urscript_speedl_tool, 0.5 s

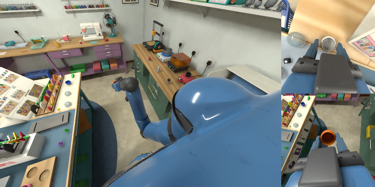R -163 442 471, -52 58 62, 77 0 64, 49. L -905 671 -369, -40 88 -26, -54 0 84, 62. Base. Head -40 49. Camera 1520, 0 75 66, 100 0 0

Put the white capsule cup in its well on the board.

speedl(in_tool([0.000, 0.000, 0.000, 0.00, 0.00, 0.00]), a=5) # right
rq_move(128) # right
speedl(in_tool([0.010, 0.000, -0.017, 0.00, 0.00, 0.00]), a=5) # left
rq_move(127) # left
set_base([0.000, 0.000, 0.000])
set_head([0.00, 0.00])
